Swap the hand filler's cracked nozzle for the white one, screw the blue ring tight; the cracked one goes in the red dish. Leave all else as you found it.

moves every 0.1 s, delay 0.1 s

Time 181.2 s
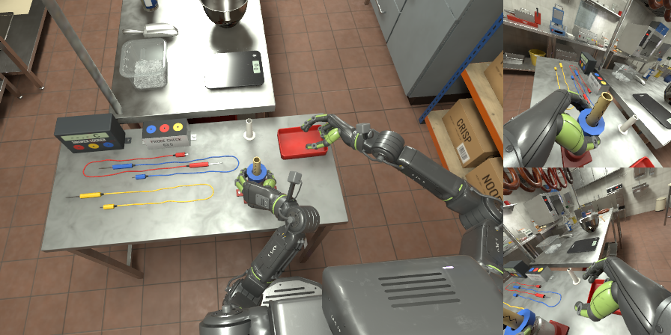C564 R540702372418557494492500600045t515517624i524577626m506577625r490540566l478539559e641692306 L500709346499557582600499502050t515486624i524422625m507421625r490457555l478458551e490733263

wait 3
L499499499
hold
hold
L498499499
hold
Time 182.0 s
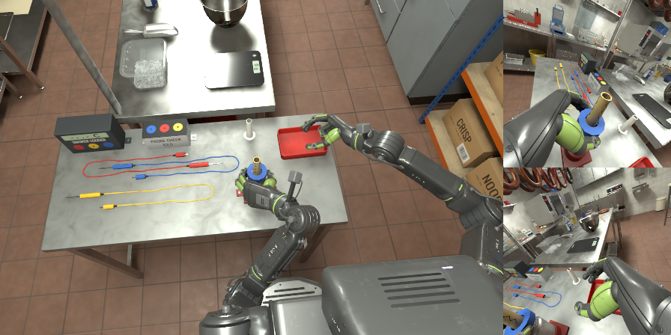C564 R540702372418557494492500600045t515517624i524577626m506577625r490540566l478539559e641692306 L501709346499557582600499501050t515486624i524422625m507421625r490457555l478458551e491733263

hold
hold
L499489499500504500500
L498480499500508500500
L496478500500516500500
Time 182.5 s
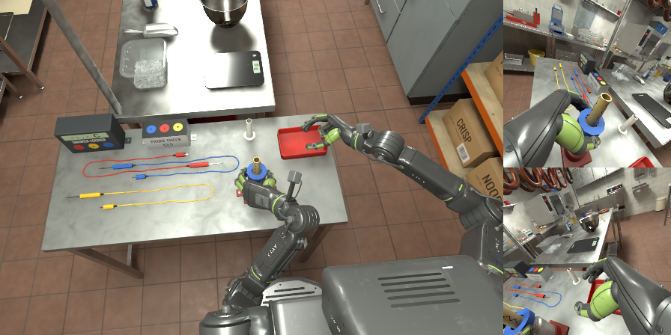C564 R540702372418557494492500600045t515517624i524577626m506577625r490540566l478539559e641692306 L500708346501557582600500499050t515486624i524422625m507421625r490457555l478458551e490732263

L495480500500523500500e474499503
L494480500500527500500e469498503
L495479501500528500500e467496505
L496479501500528499500e457490510
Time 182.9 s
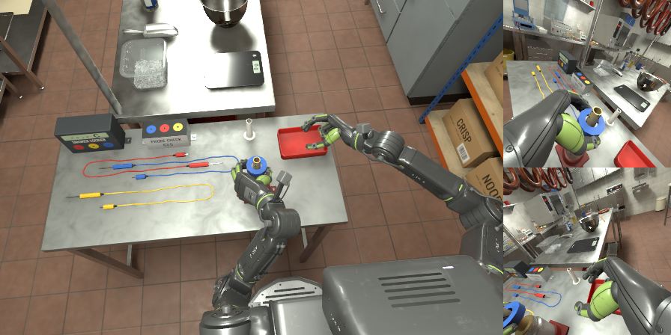C564 R540702372418557494492500600045t515517624i524577626m506577625r490540566l478539559e641692306 L500699346525558578595500469050t515486624i524422625m507421625r490457555l478458551e481732265

R498498498 L496479501500527499500e454486511
R491496492500499500500 L496479501500527500500e461486509
R482492484500498500500 L497479502500528500500t505456485e468486508
R472488475500497499500 L497480502500528499500e471485509
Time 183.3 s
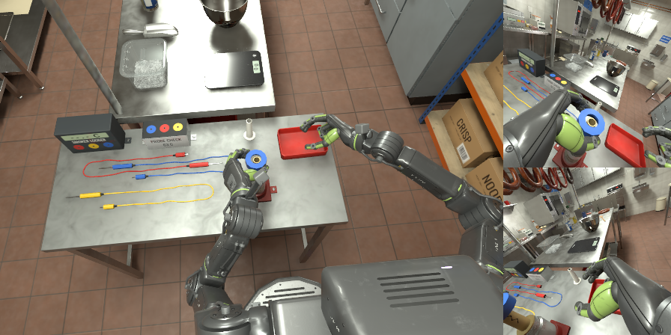C564 R538702371418557493492500600045t515517624i524577626m506577625r490540566l478539559e640692306 L499690347554558561575500434050t515486624i524422625m507421625r490457555l478458551e464727269

R465485469500497500500 L494481502500526499500
R461484466500496500500 L479490504500515499500
R461485466500496500500 L462502507500503499500
R465488470500497500500 L456519508500497500500
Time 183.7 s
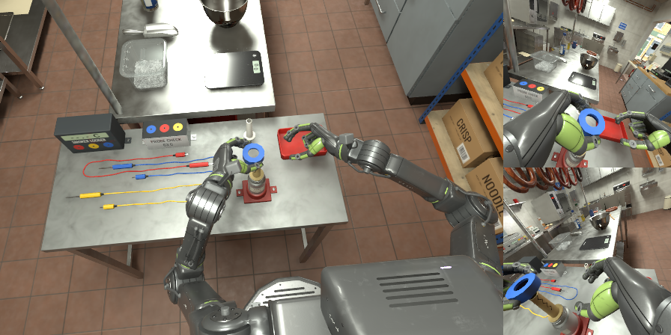C564 R524696359419557489487500599045t515517624i524577626m506577625r490540566l478539559e633694310 L496683348571557540549500413050t516486624i524422625m507421625r490457555l478458551e453721271

R470494476500498500500 L459530507500495500500
R474502485 L466535506500494500500
R478510492500499500500 L474533505500495500500t503457486
R481514496 L482527503500497500500
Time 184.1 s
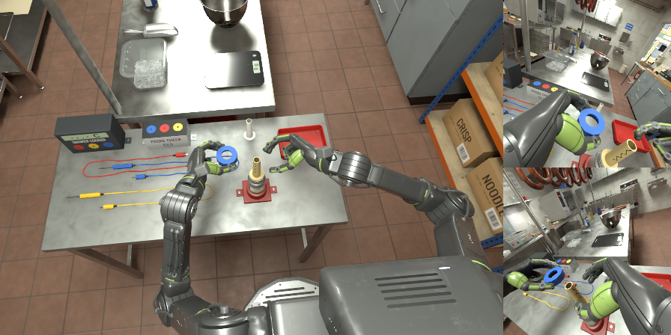C564 R510694349419558487484500599045t515517624i524577626m506577625r490540566l478539559e622697314 L478694351569557544554500416050t516486624i524422625m507421625r490457555l478458551e449724258

R483512497 L488519502500498500500
R490507497 L495509500
L499502499
hold
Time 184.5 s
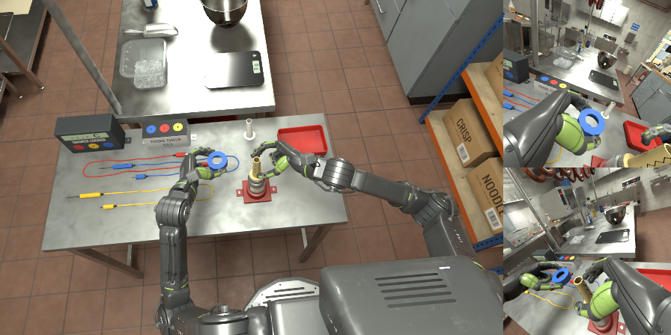C564 R503699348419558486483500599045t515517624i524577626m506577625r490540566l478539559e615700314 L472703353568557546557499418050t516486624i524422625m507421625r490457555l478458551e450726252

hold
hold
hold
R501499500 L502498499
L503498500
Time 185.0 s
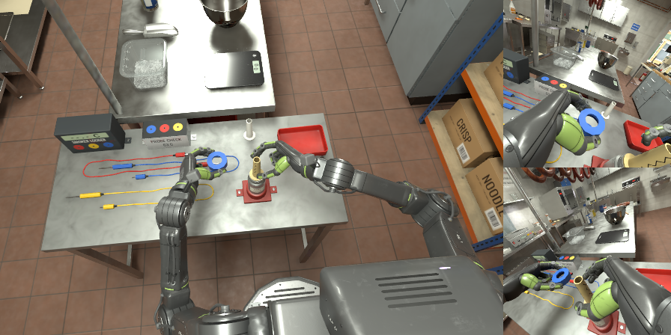C564 R503699348419558486483500599045t515517624i524577626m506577625r490540566l478539559e616701314 L472703353568557546557499418050t516486624i524422625m507421625r490457555l478458551e450726251

hold
R502499499
hold
hold
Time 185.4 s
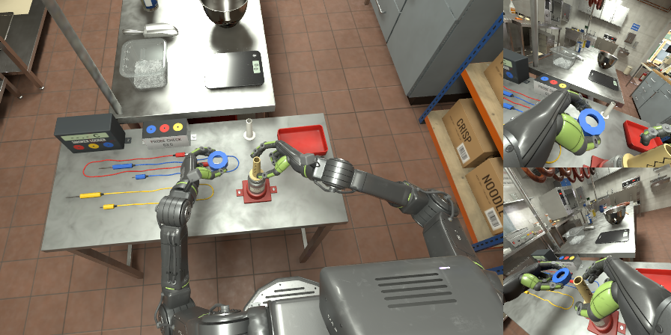C564 R503699348419558486483500599045t515517624i524577626m506577625r490540566l478539559e616700314 L472703353568557546557499418050t516486624i524422625m507421625r490457555l478458551e450726252

R500498499t500505500i500494500m500495500
R500498500
Rt500505500i500494500m500495500
Rt500504500i500493500m500495500
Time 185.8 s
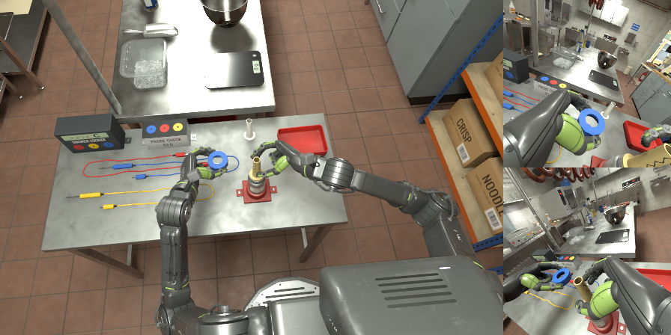C564 R503699348419558486483500599037t515520624i524572626m506573625r490540566l478539559e615700314 L472703353568557546557499418050t516486624i524422625m507421625r490457555l478458551e450726252

Rt500504500i500493500m500495500
Rt500504500i500493500m500495500
Rt500505500i500493500m500495500
Rt500505500i500493500m500495500 Lt502456485
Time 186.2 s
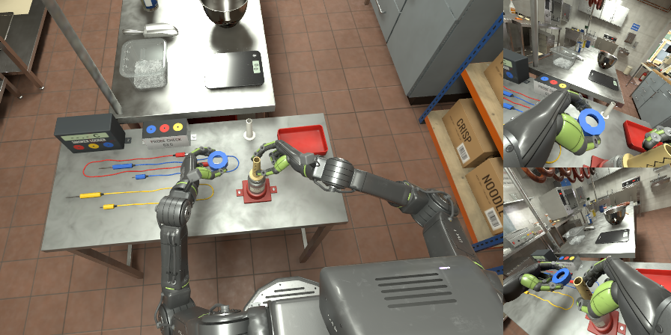C564 R503699348419558486483500599026t515525625i524564626m506567625r490540566l478539559e615700314 L472703353568557546557499418050t516486624i524422625m507421625r490457555l478458551e450726252

Rt500505500i500493500m500495500
Rt500505500m500495500
Rt499500500i500498499m500495500
Rm500495500
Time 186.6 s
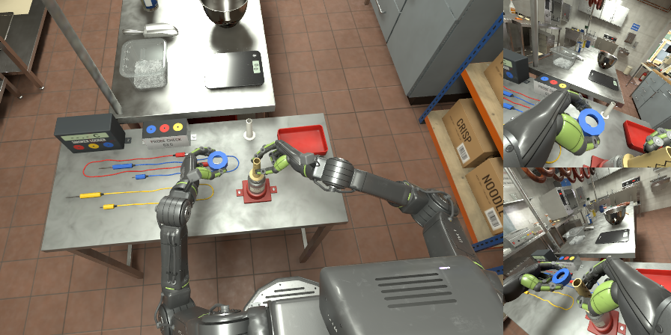C564 R503699348419558486483500599018t515528625i524559627m506561626r490540566l478539559e615700314 L472703353568557546557499418050t515486624i524422625m507421625r490457555l478458551e450726252

Rt500506498i499494498m500499499
R501498499t501514497i499492498m500497498r500500498l501500499
R501493499t502520494i498490497m500495497r500500497l501500497
R502485500t502521494i498489497m500493497
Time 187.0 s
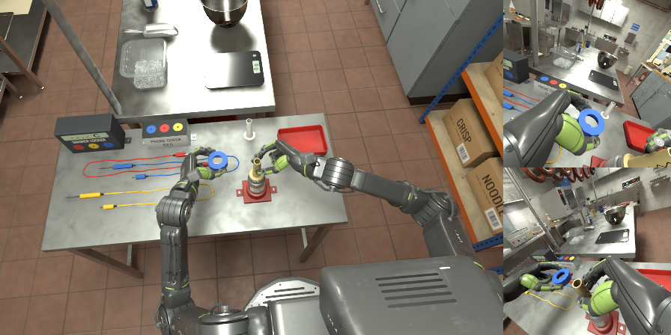C564 R503699348419558486483501599016t515528625i525558626m506560625r490540565l479539559e615700314 L472703353568557546557499418050t515486624i524422625m507421625r490457555l478458551e450726252

R506478504500501500500i497488496r500500497
R511476509500503500500m499492497r500500497l501500498
R522485520501505500500l501500498
R531497529500507500500r500500497l500500498
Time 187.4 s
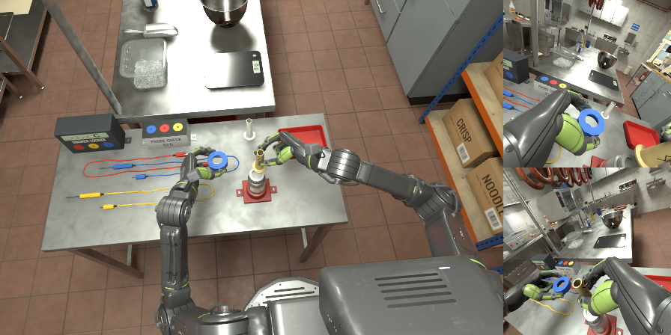C564 R506690352419558489486500599015t515529625i524558626m506560625r490540561l479539556e616696317 L472703353568557546557499418050t515486624i524422625m507421625r490457555l478458551e450726252

R535507534500508501500l500500498
R534513533500508501500
R532519531500508500500t503520494r500501498l500501498
R530522531500508500500 Lt504457485i497522495
